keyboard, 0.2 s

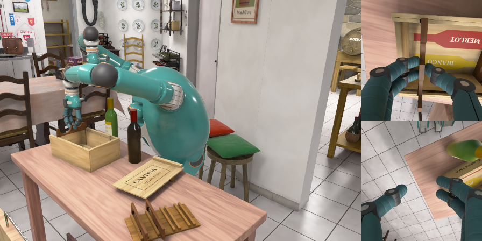R -426 312 1466, 0 100 0, 44 0 -90, 45, tips 0 -32 146, 12 30 147, -12 30 147. L -478 473 1266, -4 100 -3, 82 2 -57, 3, tips 0 11 145, 12 -10 146, -12 -10 146. Base. Camera 1441, 1 33 95, 100 -3 0

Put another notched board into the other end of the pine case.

L> a1 f2 i1 e1 x3
